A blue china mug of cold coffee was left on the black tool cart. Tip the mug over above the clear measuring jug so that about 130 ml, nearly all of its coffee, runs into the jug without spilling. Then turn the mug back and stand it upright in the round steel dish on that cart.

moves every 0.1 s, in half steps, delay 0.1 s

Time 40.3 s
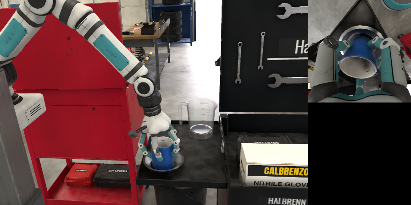C522 R497634470516599497522499598071t500457646i542487646m526536646r475535646l459487646e414502485

Ri501500500m500501500r500501500l499500500
hold
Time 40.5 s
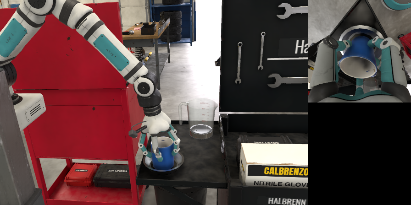C522 R497634470516599497522499598074t500455646i544486647m527537647r474536646l457486646e414502486

R498500499t500500499i500500499m500500499r500500499l500500499
Rt500498500i501500500m501501500r499501500l499499500
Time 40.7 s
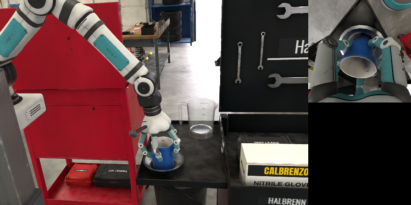C522 R497634470516599498522499598075t500455646i545486646m527537646r473537646l457486646e414502485

Rt500495500i504499500m502503500r497503500l496499500
Rm502503500r497503500
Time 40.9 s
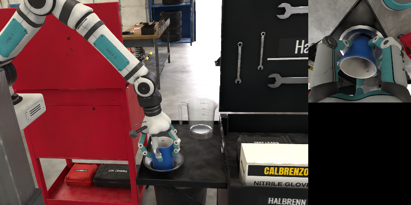C522 R497635470516599498522499598077t500454646i545486646m528538646r473538646l456486646e414502485

R497498501t500498500r498502500l497499500
Ri501499500
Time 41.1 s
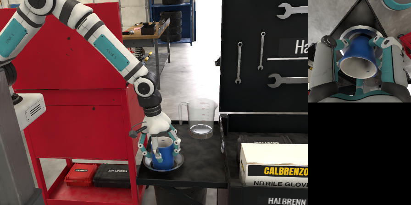C522 R497635470516599498522499598081t500451646i547486646m529539646r471539646l454485646e414502485

R497492501t500496500i503498500m502503500r498504500l496498500
R497484501t500492500i506497500m504506500r496507500l492497500
